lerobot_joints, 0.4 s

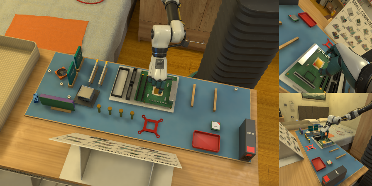R joints -5 56 95 52 -51 5, 436 -507 88, 0 0 -100, 100 1 0, 39, tips 15 10 124, 15 84 126, 6 44 74, -10 40 66, -21 39 59. Torso joints 454. Base. Camera 1170 -627 1113, -55 3 -83, -2 100 5
{"j1.pos": -4.8, "j2.pos": 55.9, "j3.pos": 95.5, "j4.pos": 52.2, "j5.pos": -51.5, "j6.pos": 5.2, "grip.pos": 41, "thumb_x.pos": 15.0, "thumb_y.pos": 9.6, "thumb_z.pos": 124.5, "index_x.pos": 14.9, "index_y.pos": 83.7, "index_z.pos": 125.6, "middle_x.pos": 5.9, "middle_y.pos": 43.7, "middle_z.pos": 74.2, "ring_x.pos": -9.9, "ring_y.pos": 40.3, "ring_z.pos": 66.0, "little_x.pos": -21.3, "little_y.pos": 38.8, "little_z.pos": 59.5, "t1.pos": 454.1, "forward.pos": 0.0, "left.pos": 0.0, "turn_left.pos": 0.0}

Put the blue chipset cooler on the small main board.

{"j1.pos": -4.8, "j2.pos": 55.8, "j3.pos": 95.4, "j4.pos": 52.3, "j5.pos": -51.6, "j6.pos": 5.2, "grip.pos": 23, "thumb_x.pos": 15.1, "thumb_y.pos": 16.0, "thumb_z.pos": 124.5, "index_x.pos": 14.9, "index_y.pos": 75.1, "index_z.pos": 125.6, "middle_x.pos": 6.9, "middle_y.pos": 43.7, "middle_z.pos": 74.2, "ring_x.pos": -9.9, "ring_y.pos": 40.3, "ring_z.pos": 65.0, "little_x.pos": -21.3, "little_y.pos": 39.8, "little_z.pos": 59.5, "t1.pos": 454.1, "forward.pos": 0.0, "left.pos": 0.0, "turn_left.pos": 0.0}
